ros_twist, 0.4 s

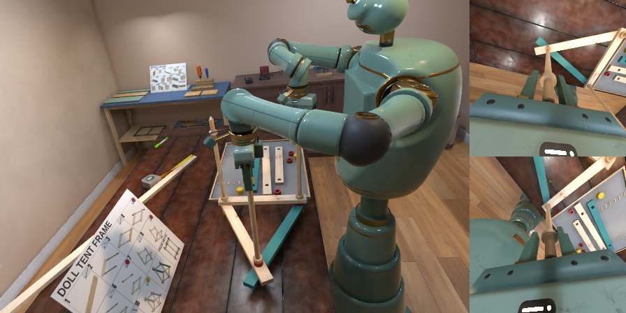R 281 12 371, 1 -1 -100, 91 -41 1, 37. L 431 325 370, 0 0 -100, 2 -100 0, 37. Base. Camera 339 1010 825, 15 -87 -48, -99 -11 -12

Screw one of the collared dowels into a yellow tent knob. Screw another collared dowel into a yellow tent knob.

right_twist: {linear: {x: 0.001, y: -0.001, z: 0.000}, angular: {x: 0.00, y: 0.02, z: 2.22}}
right_gripper: {position: 0.037}
left_twist: {linear: {x: -0.001, y: 0.000, z: 0.000}, angular: {x: 0.00, y: -0.01, z: 2.12}}
left_gripper: {position: 0.037}
cmd_vel: {linear: {x: 0.000, y: 0.000}, angular: {z: 0.000}}
